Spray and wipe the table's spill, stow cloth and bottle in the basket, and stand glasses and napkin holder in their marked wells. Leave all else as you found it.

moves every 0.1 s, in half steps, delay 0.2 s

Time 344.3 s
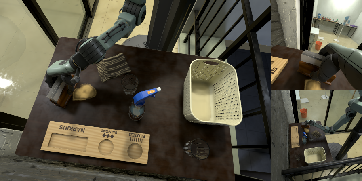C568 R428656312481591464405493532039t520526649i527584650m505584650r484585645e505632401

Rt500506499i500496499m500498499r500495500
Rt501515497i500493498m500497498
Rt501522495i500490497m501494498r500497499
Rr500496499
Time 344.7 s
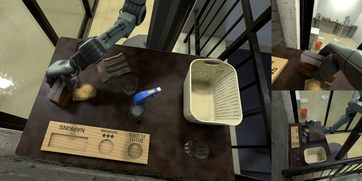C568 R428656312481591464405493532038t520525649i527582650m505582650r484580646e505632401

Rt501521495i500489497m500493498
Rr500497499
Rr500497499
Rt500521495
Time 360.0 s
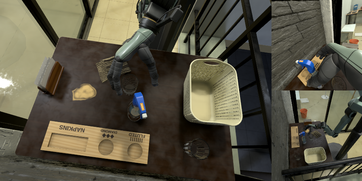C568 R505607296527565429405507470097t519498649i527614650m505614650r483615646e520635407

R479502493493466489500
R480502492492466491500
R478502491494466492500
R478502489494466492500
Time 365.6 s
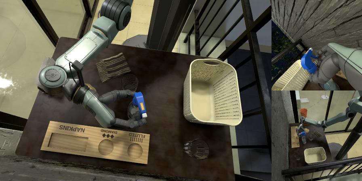C568 R506620283591535524525500403057t519514649i527607650m506574650r484575646e487610372

Rm500494500r500494499
Rm500494500r500494499
Rm500494500r500494500
Rt500507499i500497500m500500499r500514500
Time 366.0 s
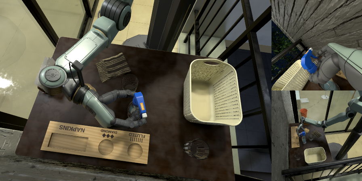C568 R506620283591535524525500403053t519514649i527607650m506567650r484568645e487610372

Rt500510499i500495500m500501498r500516500
hold
Rt501509500i500493501m500498500r500503500
Rt501508500i500493500m500498500
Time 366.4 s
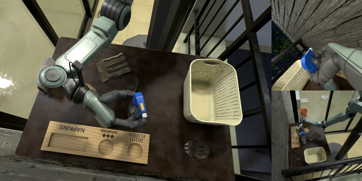C568 R506620283591535524525500403049t519518648i527607650m506565649r483578645e487610372

hold
Rm500498499
hold
hold
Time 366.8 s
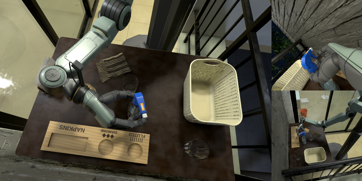C568 R506620283591535524525500403048t519518649i528606650m505564649r483579645e487610372

R500496500
R500480500
R500464500501502498500
R499468502505508497500
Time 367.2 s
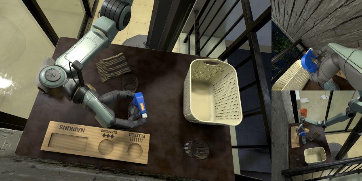C568 R506620283591535524525500403048t519518649i528605650m505564649r483579645e487610372

R498482506512516495500
R500488508516524490500
R501486511518528489500
R502486513519528487500
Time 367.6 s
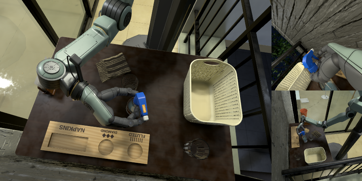C568 R506613283593531517517505402046t518519649i528604650m505564649r483579645e488614377

R501486517519528487500t503507499i499496500
R502488521519528487500
R503490524519526487500
R502492528519526487500
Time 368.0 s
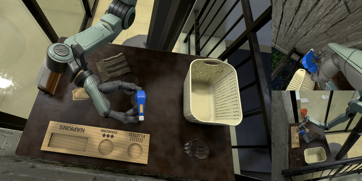C568 R506610285598521500496519402046t518519649i528604650m505564649r483579645e493623388

R501492532521528488500
R499494535519528487500
R498496539519526487500
R498500541521526486500
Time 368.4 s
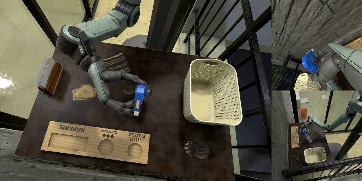C568 R506608291597513481477534409046t518519649i527604650m505564649r483579645e500630399

R497504543521526486500
R496508547521526488500t504506500m500496499
R495510551520526490500
R491512554522526490500
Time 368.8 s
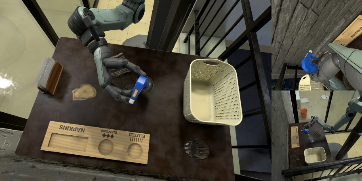C568 R505608299592508462463550421046t519520648i528604650m505566650r483579645e506635411

R491516556522526490500
R488522559522526490500
R482528564522524490500t501504499m501496497
R477536566523524493500t498506499i500496500m500497499r500498500
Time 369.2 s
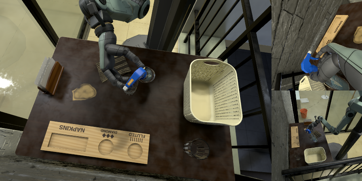C568 R503612311583509445452564440042t521522649i527602650m505564650r483579645e514638423

R473542565523526493500t498505499i500496500m500499500r500496500
R478536550518520495500t498502501m500501502r500497500
R489518522509508499500t499503501i500495500r500495500
Ri500495500m500501501r500495500
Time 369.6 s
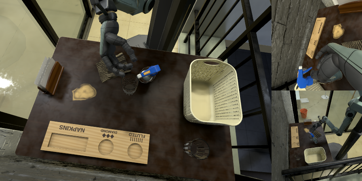C568 R498618323572514432447574459032t520528648i527598650m505560648r483577645e520639432

Rt500505500i500495500r500495500
Rt500506500i500495500r500495500
R501500503500500500500i500496500r500495500
Rt500505500i500496500r500495500
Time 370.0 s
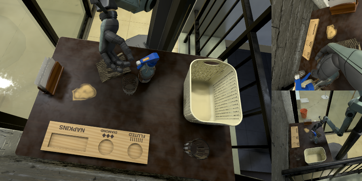C568 R496621326570516430446576464026t520532649i527592650m505562650r483571645e521639434

R500500500t500505500i500496500r500495500
R500500500t500505500i500496500r500496500
Rt500505500i500496500
Rt500505500i500496500
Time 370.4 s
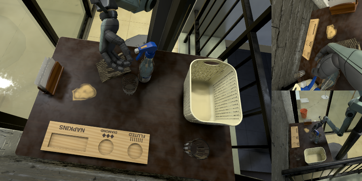C568 R497621326570516430446576464017t520538649i527587650m505562650r483565646e521639434

Rt500505500i500496500
Rt499505500i500496500
Rt499505500i500496500
Rt500505500i500496500
